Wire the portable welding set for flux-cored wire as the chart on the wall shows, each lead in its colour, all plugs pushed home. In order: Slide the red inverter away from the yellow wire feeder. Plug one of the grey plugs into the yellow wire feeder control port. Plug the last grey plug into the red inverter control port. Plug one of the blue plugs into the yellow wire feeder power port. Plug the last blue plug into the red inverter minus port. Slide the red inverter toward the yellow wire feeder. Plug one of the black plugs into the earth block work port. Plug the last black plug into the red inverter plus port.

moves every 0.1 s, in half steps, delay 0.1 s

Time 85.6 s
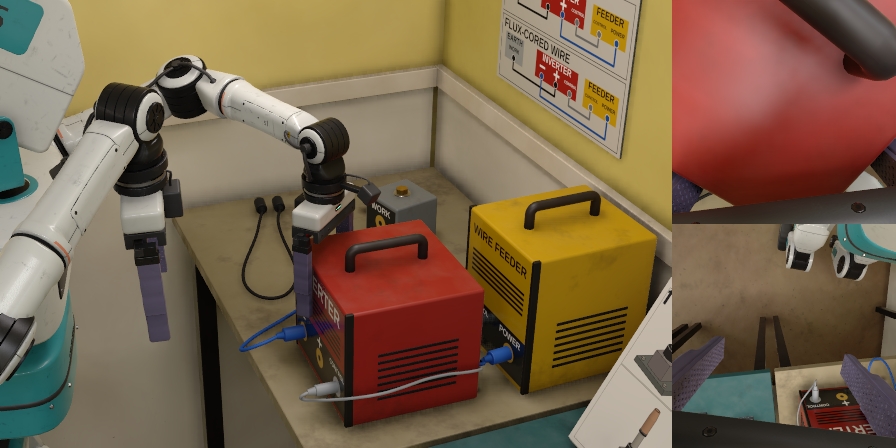C529 R444686548503599510486490599128e412654481 L495738637500600500455500411128e439668686

L448498530501504502500
R499498503 L423492555502508504500
L411490575503514505500e444482582
L424490595504520507500
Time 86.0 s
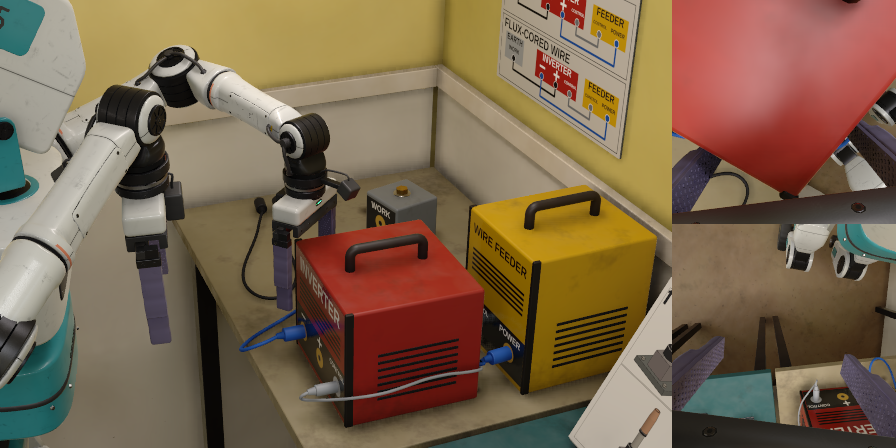C529 R444687547503599510486490598128e412654481 L485737643499600501452500412127e433666696

L444490612505526509460
L467492624507530510460
R500500500 L484494631508530511460
R499500498 L495496630508530511500e462508539
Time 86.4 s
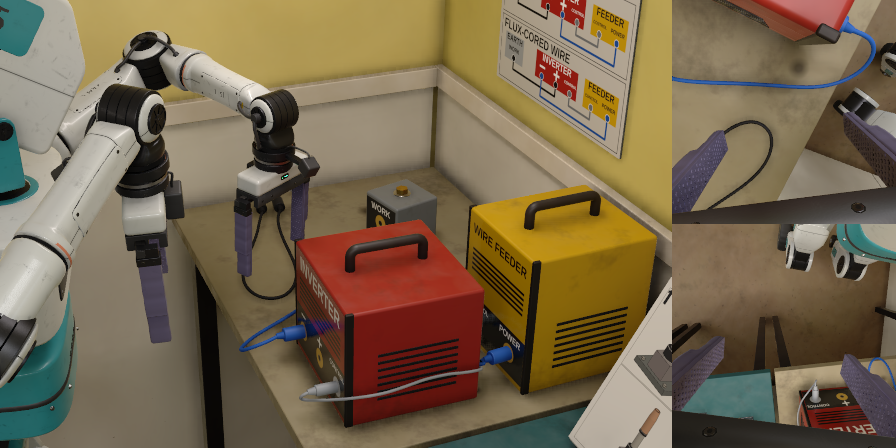C529 R444687548503599510486490598128e412654481 L472735670494600506434500425127e418667716

L500498632509530509460
L501498633510530506460
L499502634510530506460
L499506634513528507460
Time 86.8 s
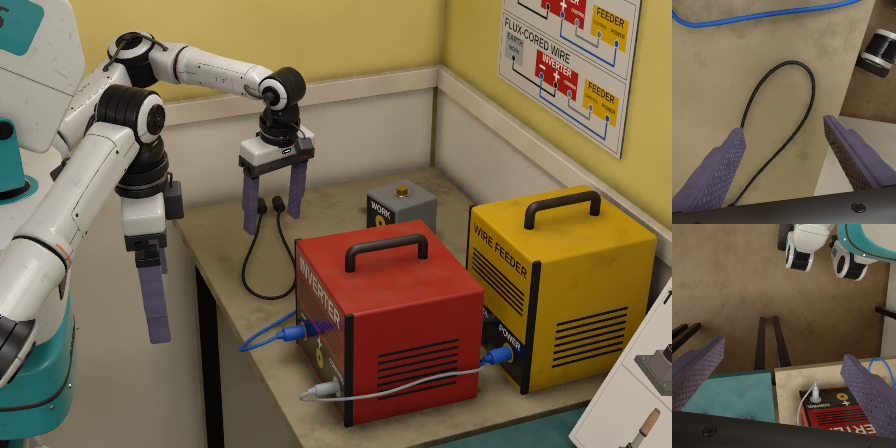C529 R444687547503599510486490598128e412654481 L472735699490599513419499442064e410670723

L501508633513528507478
L501510633512528505500e475510518
L501512633511526503500e473508517
L501514633513526502500
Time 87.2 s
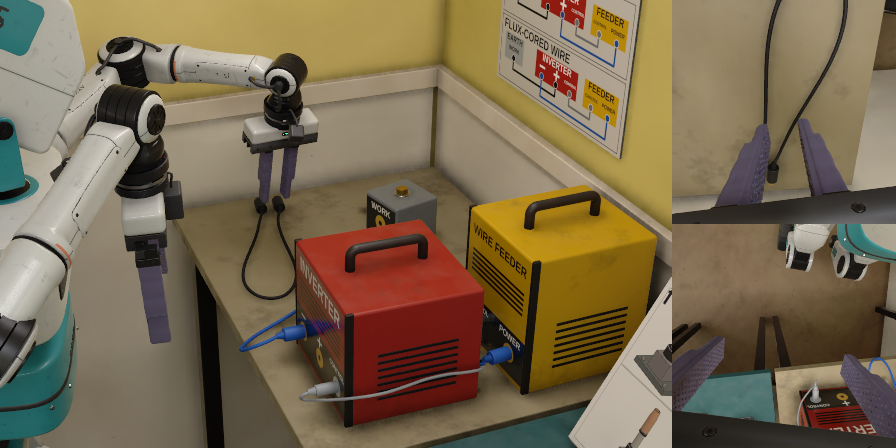C529 R444687547503599510486490598128e412654481 L472737728489597522408499460032e404673728

L500520632513526502500
L501530624511524503500
L499538614510520502500
L499540582509514500500
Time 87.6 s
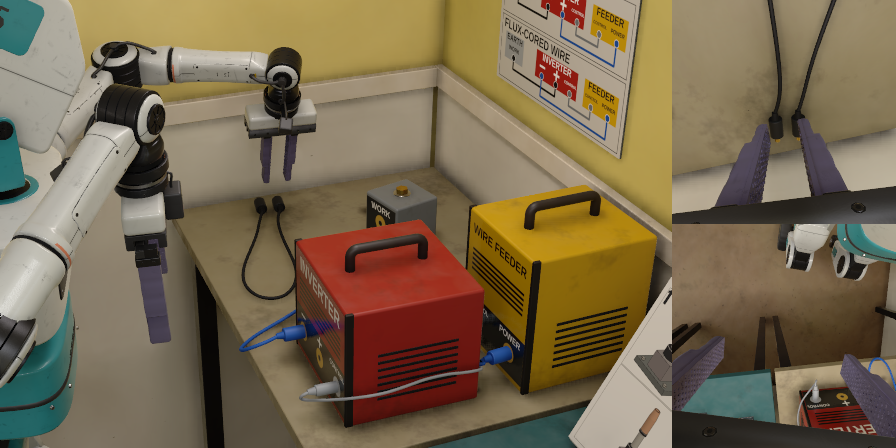C529 R444687547503599510486490598128e412654481 L471741752491595530403499476032e402677730

L500536550506508499500
L501522522
L499508507
hold
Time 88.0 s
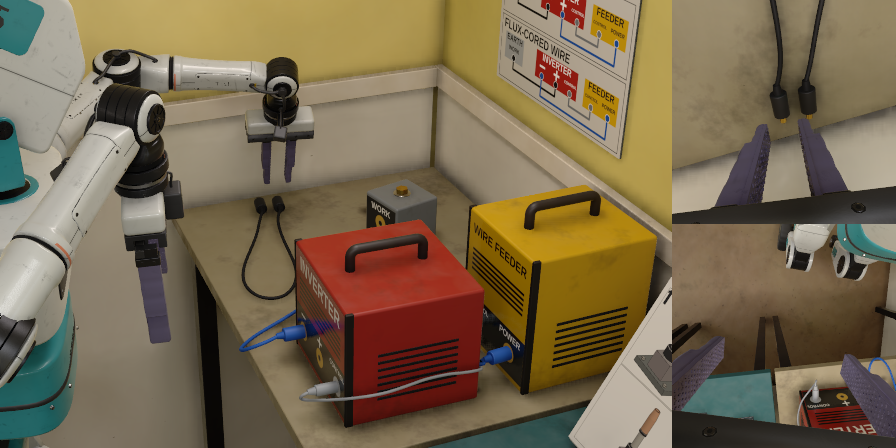C529 R444687547503599510486490598128e412654481 L471749765493594534402499482032e401681731

hold
L505520502
L508542502499498498500
L506558503
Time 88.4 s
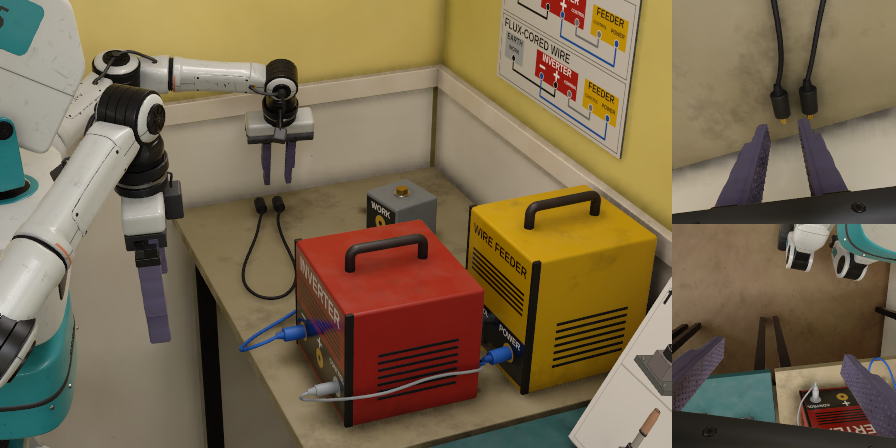C529 R444687547503599510486490598128e412654481 L471750765494594534402500482032e402681731

L505560502
L502548499
L502532499
L500516500
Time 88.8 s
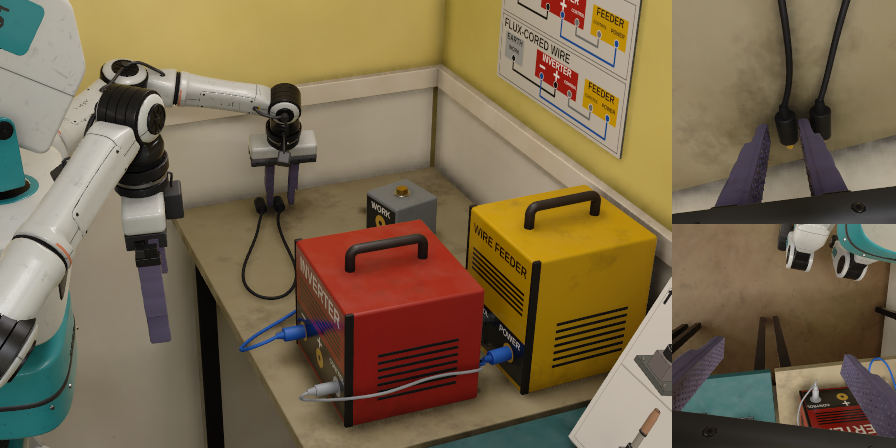C529 R444687547503599510486490598128e412654481 L472763765494594534402500481032e404686731

hold
hold
L500500500500500500468
hold
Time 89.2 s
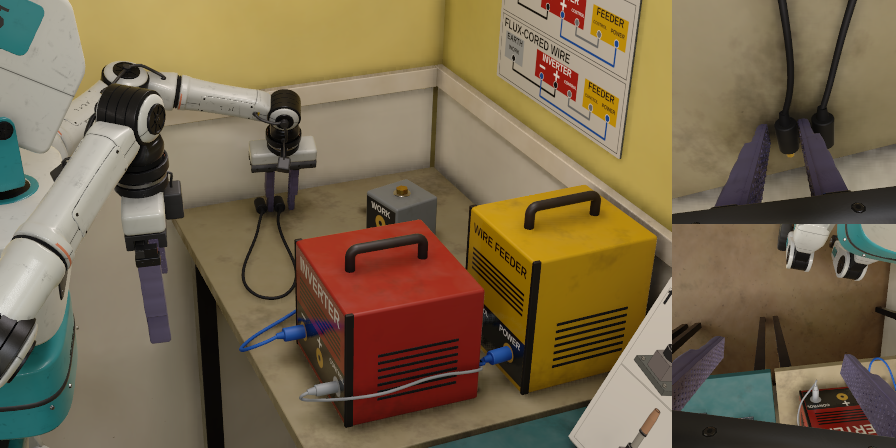C529 R444687547503599510486490598128e412654481 L472765765494594534402500481032e404686731

hold
hold
hold
hold
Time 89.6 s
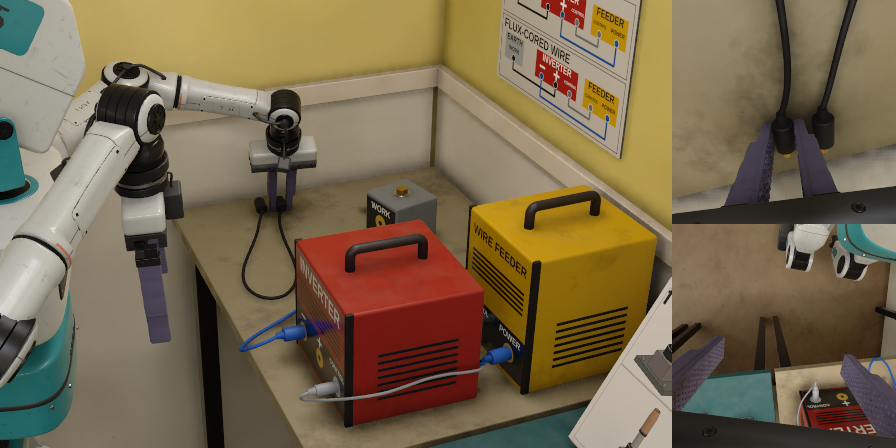C529 R444687547503599510486490598128e412654481 L472765765494594534402500481021e404686731

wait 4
L498500501
hold
hold
hold
L500472500e497486499
L503442496500502500500e495474498
L520426474499516498500e495472498
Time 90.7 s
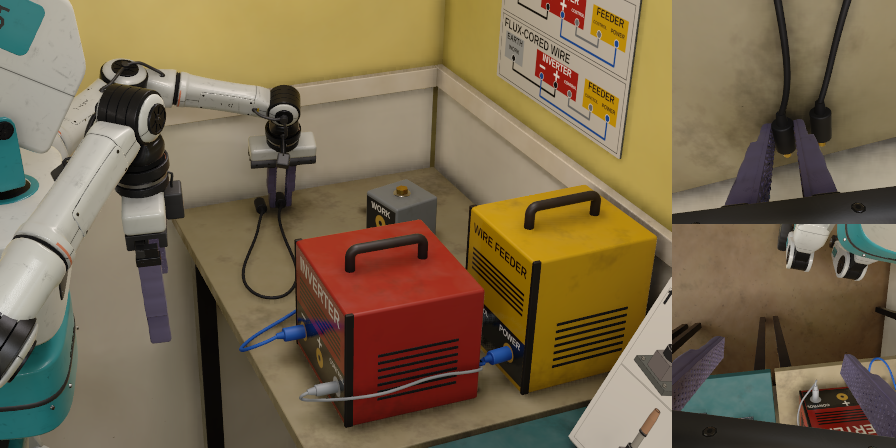C529 R444687548503599510486490598128e412654481 L473758765494594534402500482021e403683731

L538424448500532500500e499470494
L554436426504548503500e514470488
L566454411506560503500
L574470404507564505500
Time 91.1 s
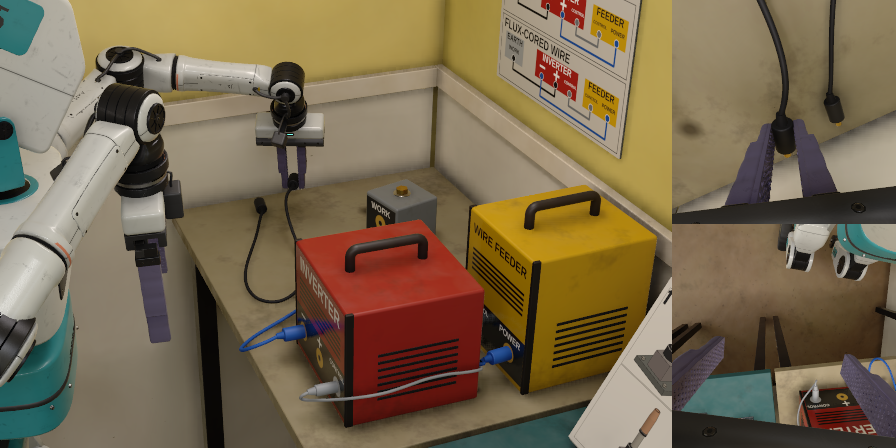C529 R444686547503599510486490598128e412654481 L484745750506593536401499517021e405677728

L577482402506566503500
L579502401501564502500
L574520401496560500500
L564540407491560500500
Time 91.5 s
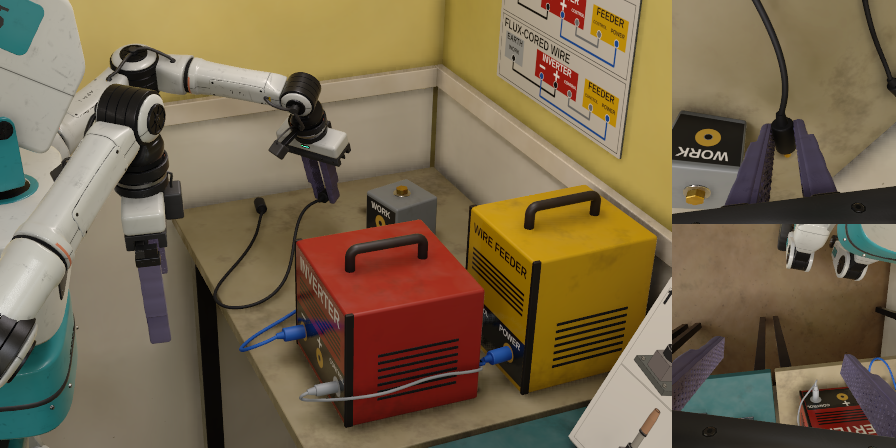C529 R444687547503599510486490598128e412654481 L499744731519592533418496557021e412676724

L551552421490558498500e520520491
L541546458493538499500e519518490
L535532493497518499500e520516487
L522516507
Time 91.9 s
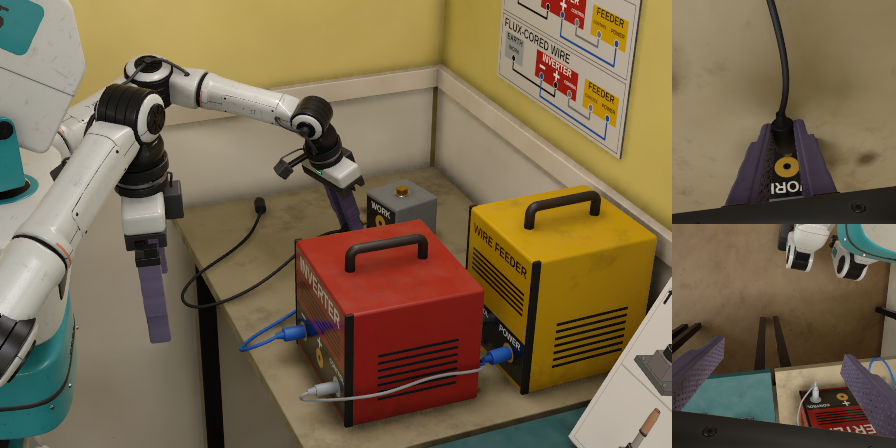C529 R444687547503599510486490598128e412654481 L511754718528594520443500582021e419680720

hold
hold
hold
L501502502
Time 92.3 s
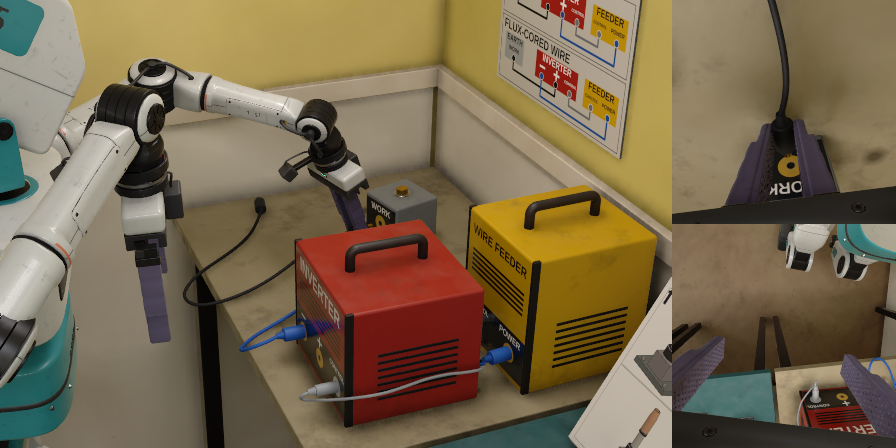C529 R444687547503599510486490598128e412654481 L512754718529594520443500582021e419681720

L505502504
L506502506
L506502508
L508500507
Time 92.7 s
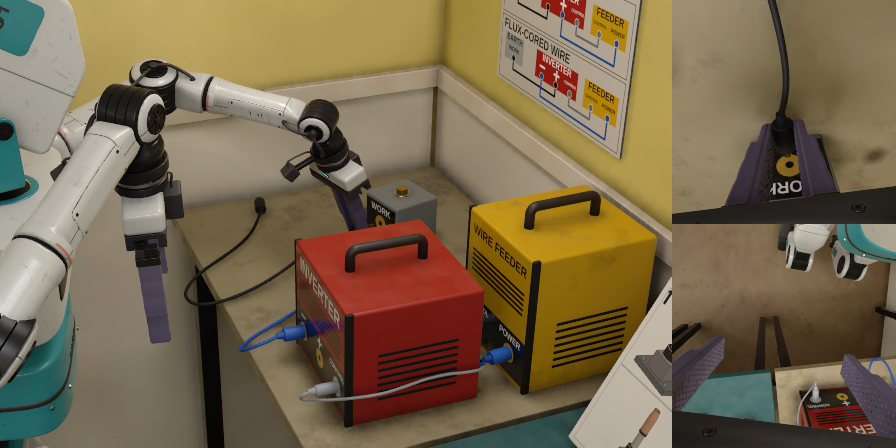C529 R444687547503599510486490598128e412654481 L513755720529594520443500582021e420681719

L510500506
L508500507
L508500507
L510500506
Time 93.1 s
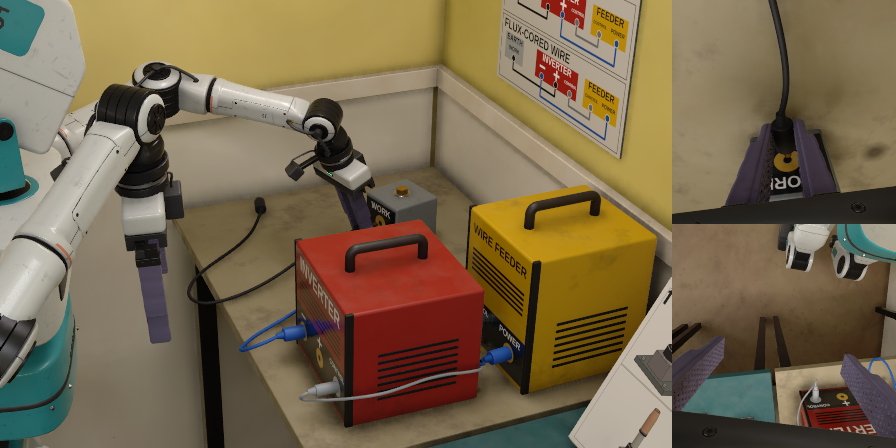C529 R444687547503599510486490598128e412654481 L514755721529594520443500582021e421682718

L510500506
L510498506
L510498506
L508500507
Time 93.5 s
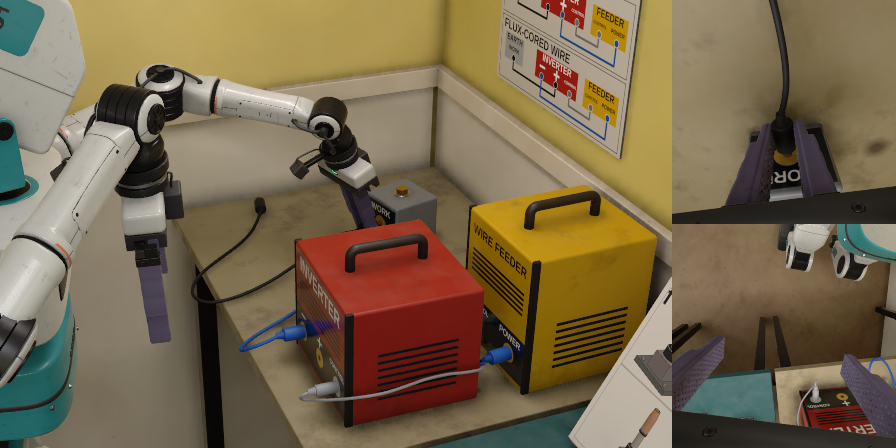C529 R444687547503599510486490598128e412654481 L517755722528594520443500582021e423682717

L509500509
L513500511501500497500
L513500511
L513500511
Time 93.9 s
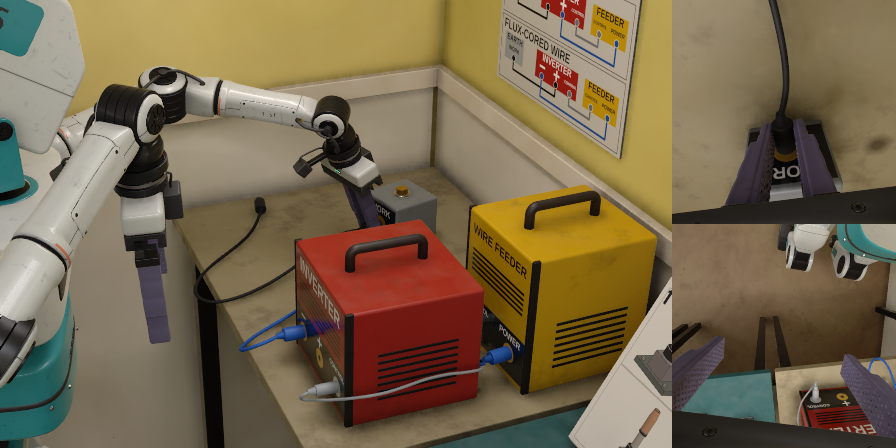C529 R444687547503599510486490598128e412654481 L518755723528594519444500583021e424683716

L516500514
L520500516
L520500516
hold
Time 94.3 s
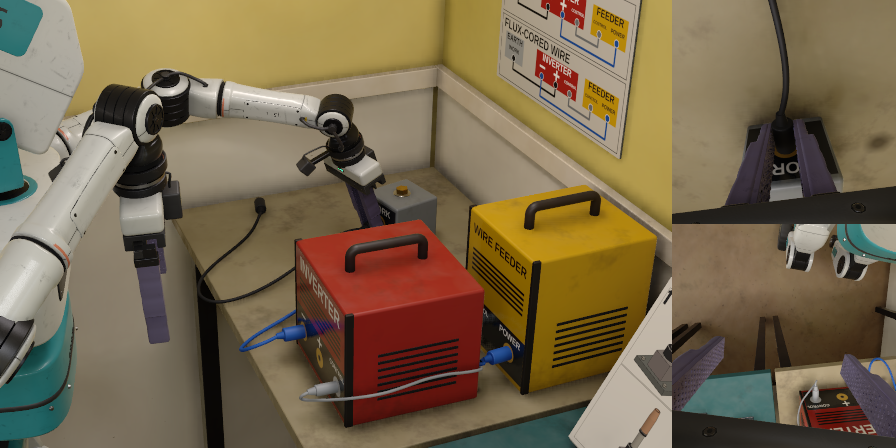C529 R444686547503599511486490598128e412654481 L519755724527594518444500583021e426684714

L503504501500500500500
L502502504501500497500
hold
hold
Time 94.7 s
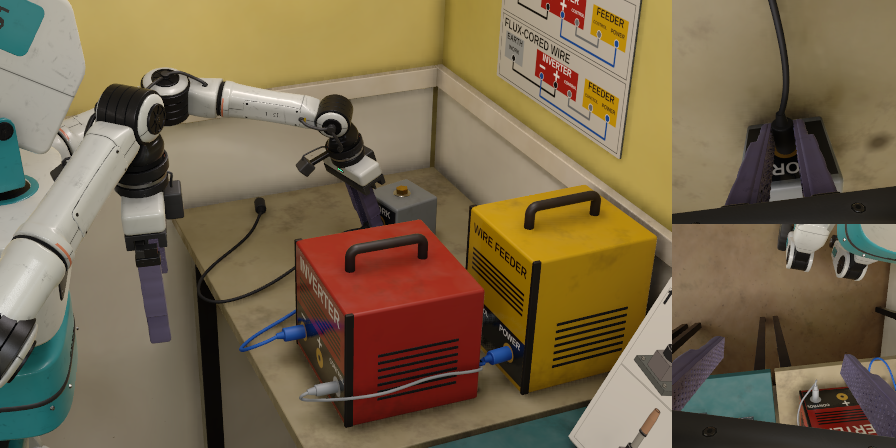C529 R444687547503599510486490598128e412654481 L519755724528594519444501583021e425684715

hold
hold
L500502500
hold
hold
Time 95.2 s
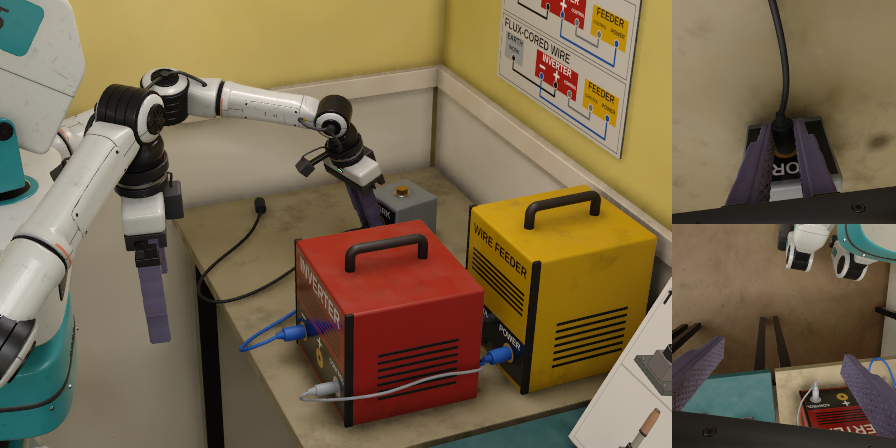C529 R444687547503599510486490598128e412654481 L519755724529594519444500583021e425684715

hold
L500500500498500501513
hold
hold
hold
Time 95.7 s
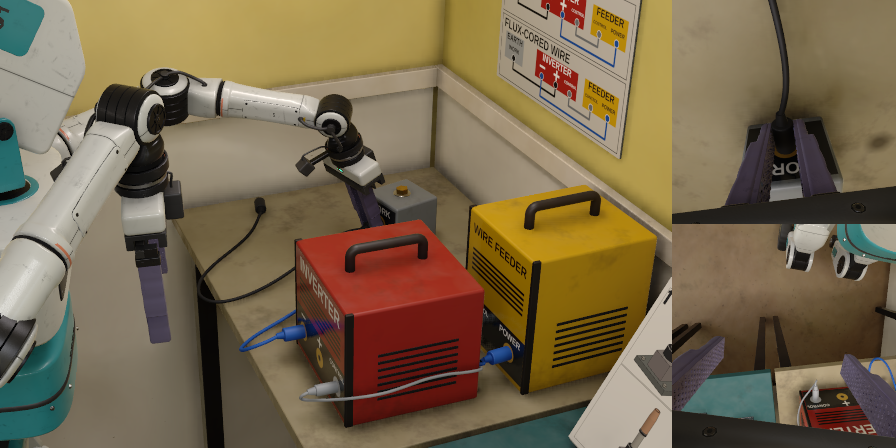C529 R444687547503599510486490598128e412654481 L519755724528594518444501583021e425684715

hold
hold
L500500500
L495484498502500499500
L488460495504500498500
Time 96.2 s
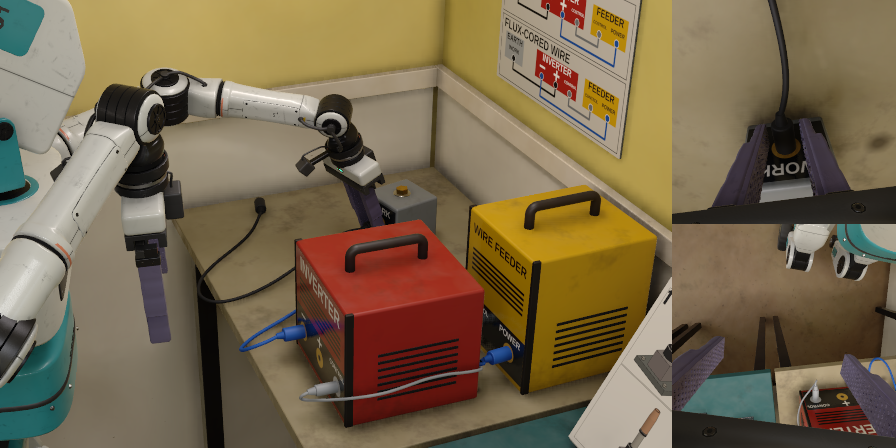C529 R444687547503599510486490598128e412654481 L519755724528594518444501583034e425684715

L466442504502490499500
L440436523503474501497
L420452550505458504500
L407480572504446507500
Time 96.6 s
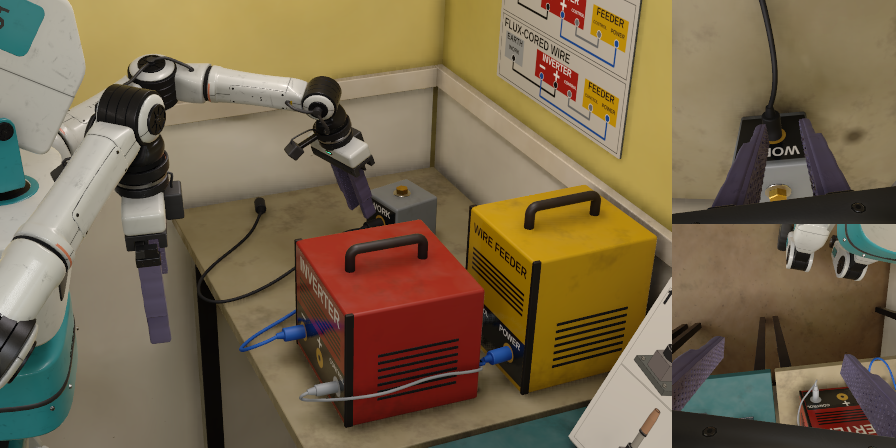C529 R444687547503599510486490598128e412654481 L511744725527593523436500577034e418678720

L400496585504438507500
L399500590505436509500
L399498588503436510500
L398498586502436508500e466498518
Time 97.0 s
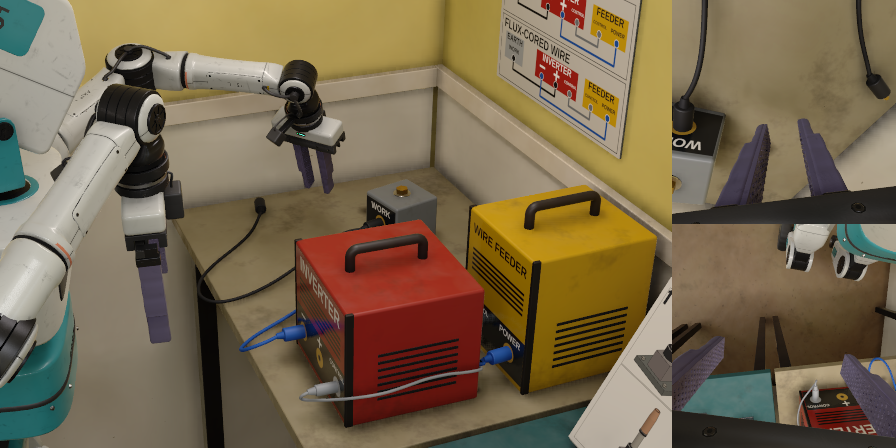C529 R444687548503599510486490598128e412654481 L490741743510593534410494542031e408676726

L402506580502440508500
L408520570500446509500
L432534550499462507500
L463542524500482504500
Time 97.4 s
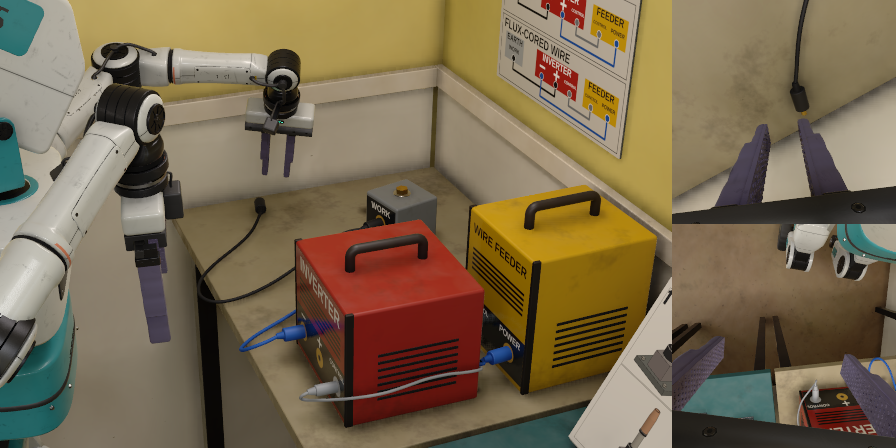C529 R444687547503599510486490598128e412654481 L469742760489593535401489498031e401677730

L486532508501494502500
L496514502
hold
L502500499
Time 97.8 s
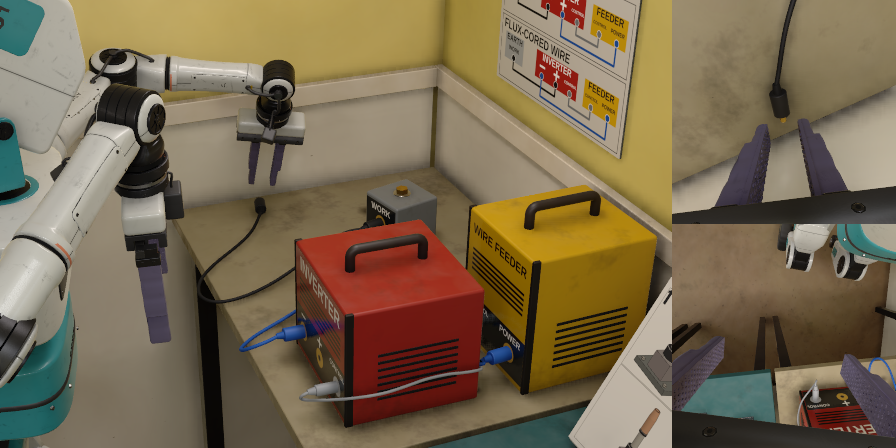C529 R444687547503599510486490598128e412654481 L463749763484593533401487489031e400680731

hold
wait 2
L504500498
hold
hold
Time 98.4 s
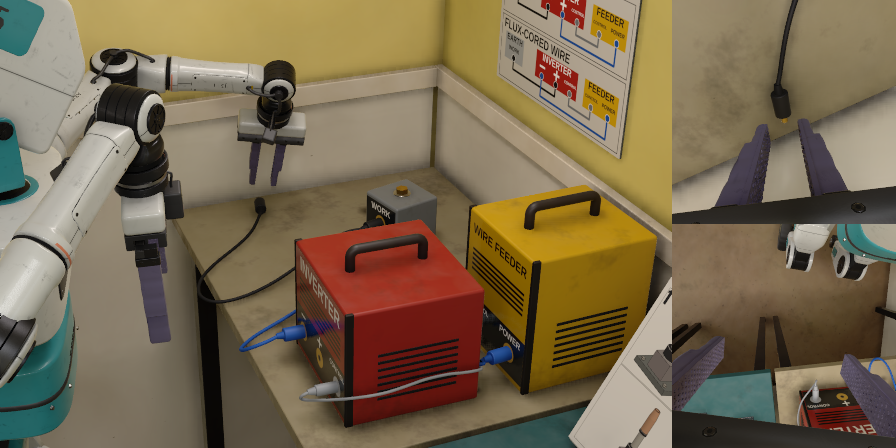C529 R444687547503599510486490598128e412654481 L464749763484593533401487490031e400680731

hold
L498520501500496500500
L496542500498494501500
L494556501498496501500
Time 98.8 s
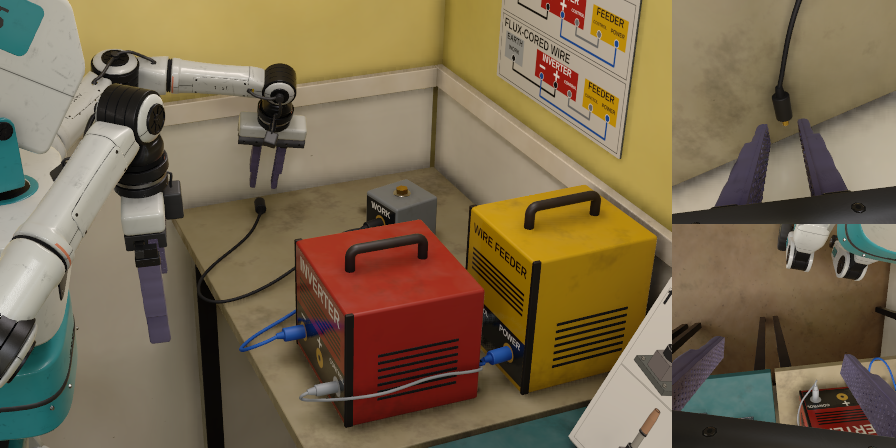C529 R444687547503599510486490598128e412654481 L464753763483593533402486487031e401682731

L494556501
L493544499500498500500
L495530498
L497516499
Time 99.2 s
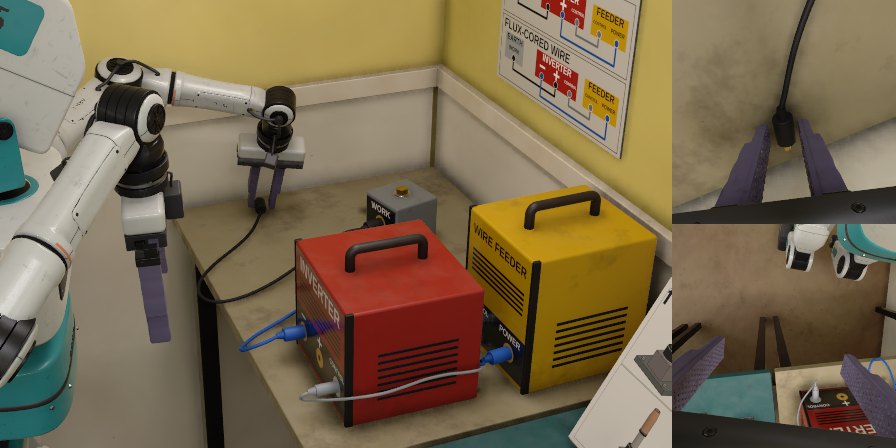C529 R444687547503599510486490598128e412654481 L462763763482593532402486486031e401685732

hold
hold
L500500500500500500469
hold
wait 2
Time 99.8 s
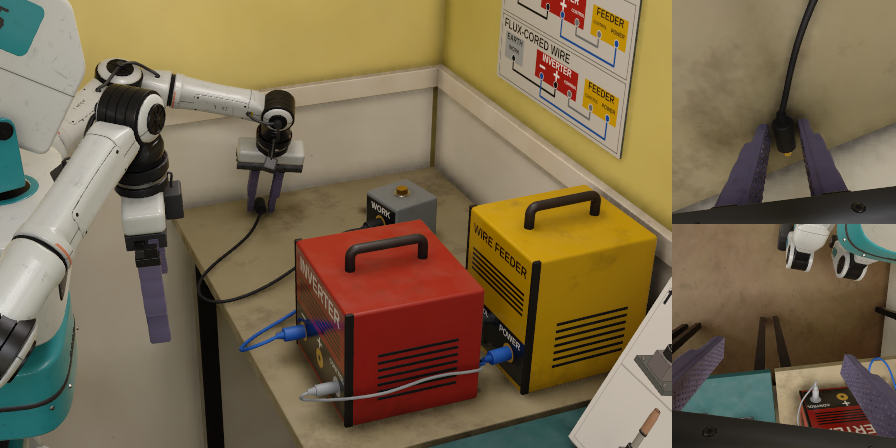C529 R444687547503599510486490598128e412654481 L462764763483593532402487486031e401685732

hold
hold
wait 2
L504472500
L509444495498502501500
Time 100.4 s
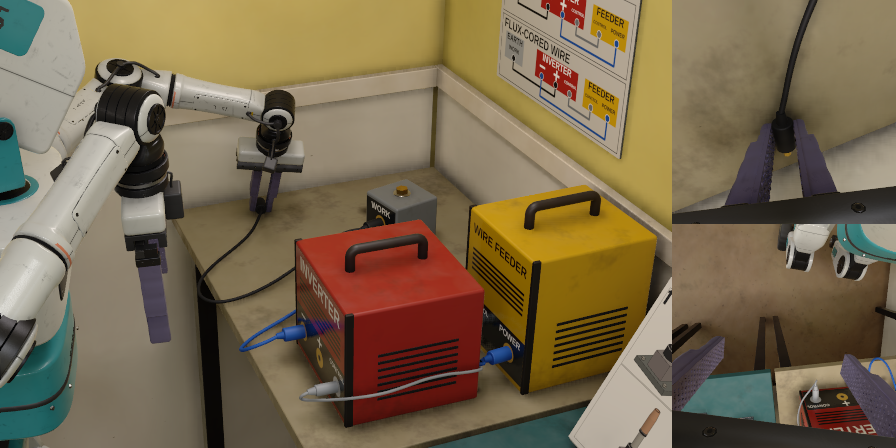C529 R444687547503599510486490598128e412654481 L462763763482593532402486486021e401685732

L513426468499510503500e499468494
L514420436500518504500e502462492
L513426409499526507500e504466491
L512440394498530508500e510470488
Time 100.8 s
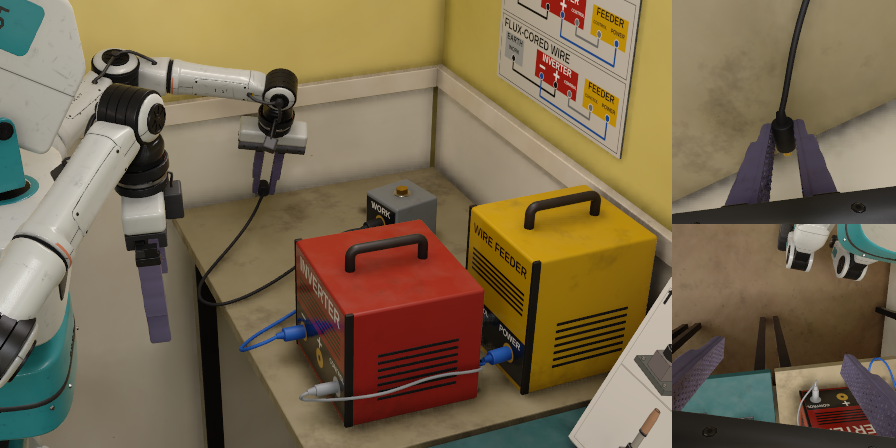C529 R444687547503599510486490598128e412654481 L465747753484593534401485496021e401677730

L509454389502534508500
L506464384503536505500
L506472379504540503500
L503482378505544502500
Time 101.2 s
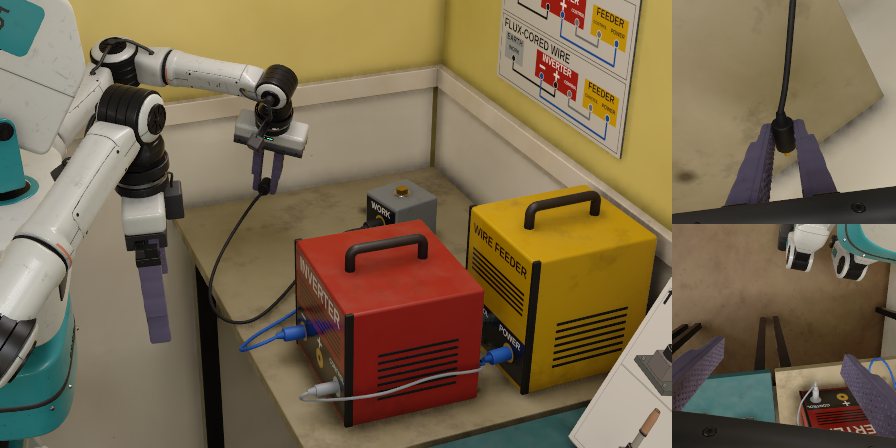C529 R444687547503599510486490598128e412654481 L467737728490591539405480522021e404672727

L501484379504550495500e514474484
L497482379504554491500e506472486
L490480376501558486500e500478491
L489480374500562482500e496482493
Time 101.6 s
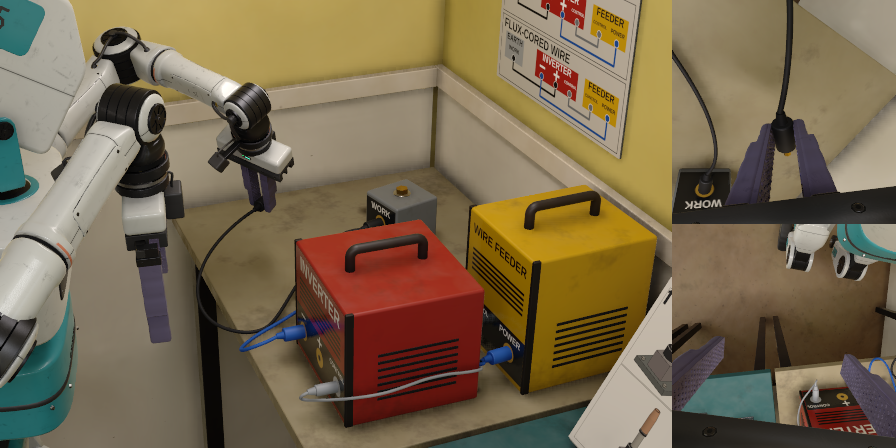C529 R444687547503599510486490598128e412654481 L467733702512589544420482557021e405667724

L490480371497564481500e499484494
L491486369493562483500e504486491
L497496368489552488500e524482476
L504508367488540495500e546480459
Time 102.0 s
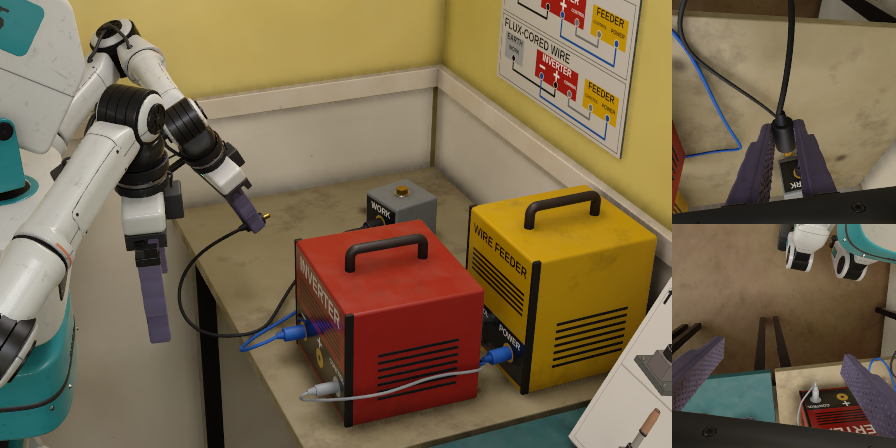C529 R444687547503599510486490598128e412654481 L465729673542586530452493588021e408662721

L509522368489528501500e567484439
L515532372491518505500e579490424
L521540378490510507500e582498411
L525546380491504509500e578508404
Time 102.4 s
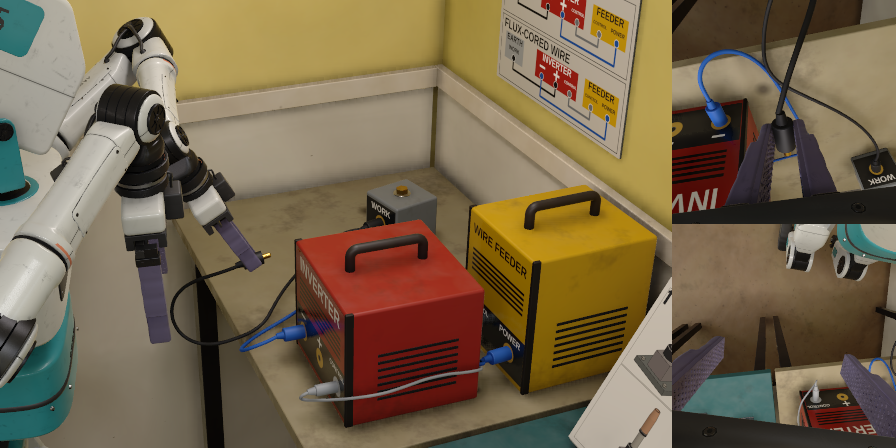C529 R444686547503599510486490598128e412654481 L467734645545588517469498595021e425659704

L529550385492500511500e573520400
L533554387493496513500e564530400
L538556396492496511500
L543554411494498510500
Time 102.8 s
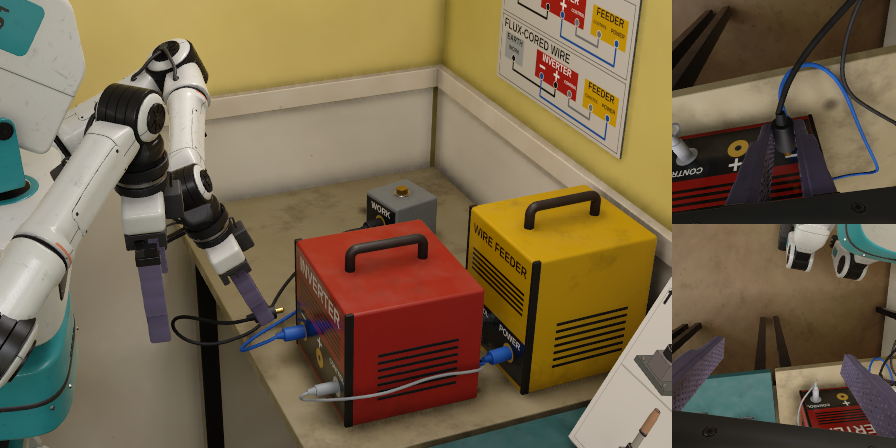C529 R444687547503599510486490599128e412654481 L474745621537592514468499595021e439665681

L544544442495498507500
L538532473
L522518490
L508506498497500499500
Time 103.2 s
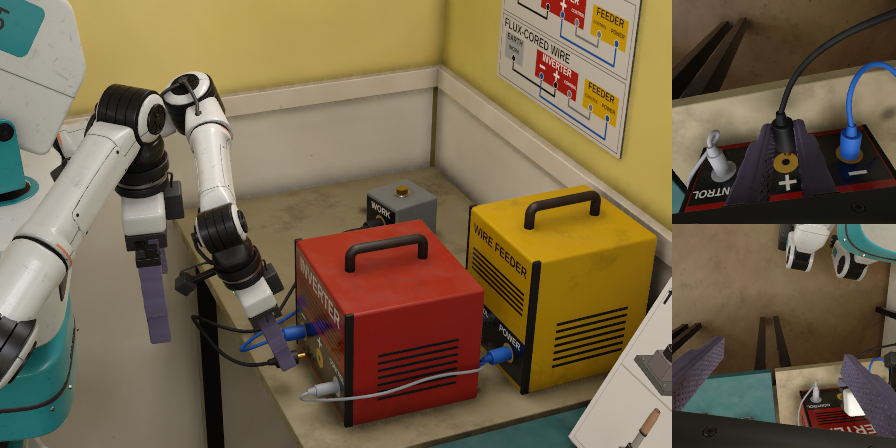C529 R444687547503599510486490598128e412654481 L482754610532594512467499594021e443671673

hold
hold
hold
hold
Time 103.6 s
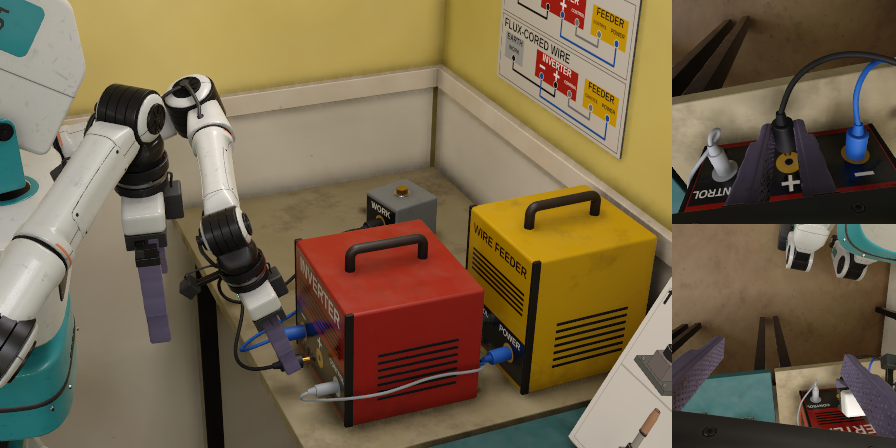C529 R444687547503599510486490598128e412654481 L482754610533594511467500595021e443672673

L504500500
L510502502
L510502502502498499500
L511500503
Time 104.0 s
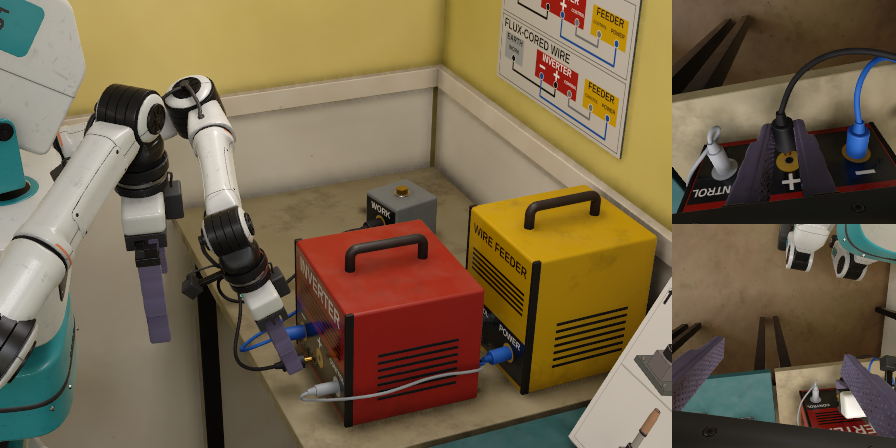C529 R444687547503599510486490598128e412654481 L484754610532594511467500594021e443672673

L511500503
L510500506
L510500506
L511500503
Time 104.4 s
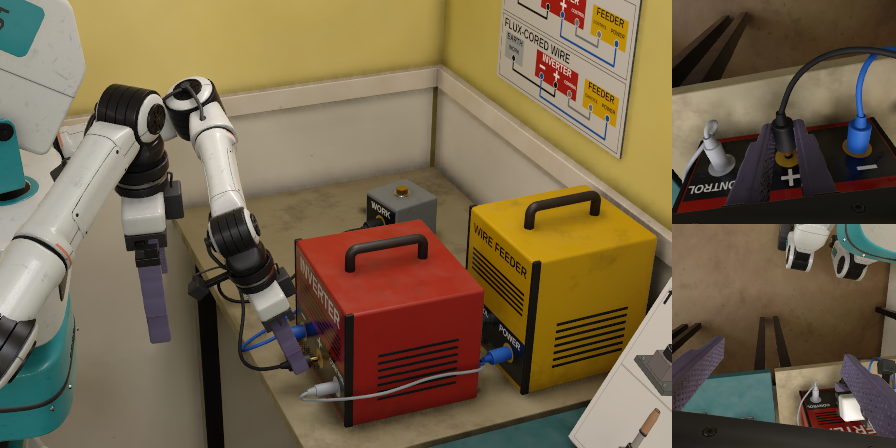C529 R444687547503599510486490598128e412654481 L486754611533594512467500594021e444672673

L510500502
L511500503
L514500504
L516500505
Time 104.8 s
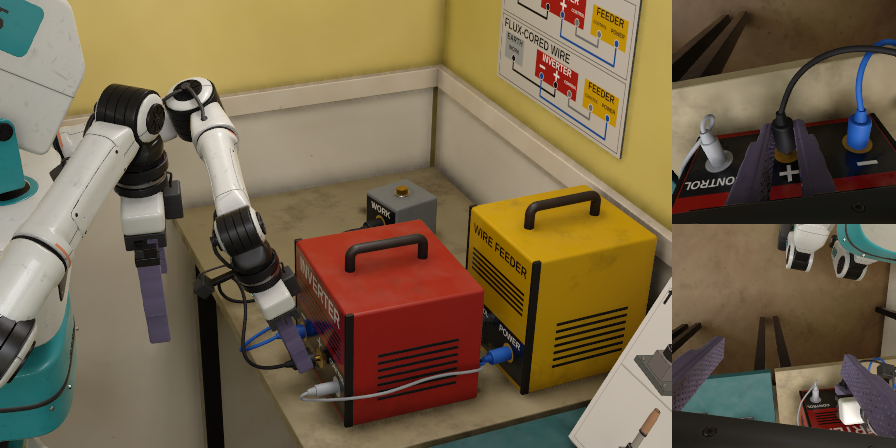C529 R444686547503599510486490598128e412654481 L487754612532594512466499594021e444673673

L516500505
L519500506
L523500508
L525500509
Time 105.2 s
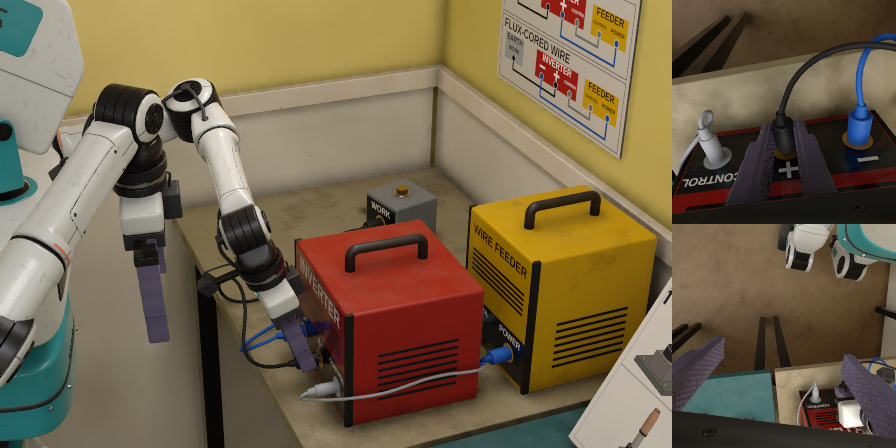C529 R444686547503599510486490598128e412654481 L488754612531594512467499594021e444673673

L527500508
hold
hold
hold
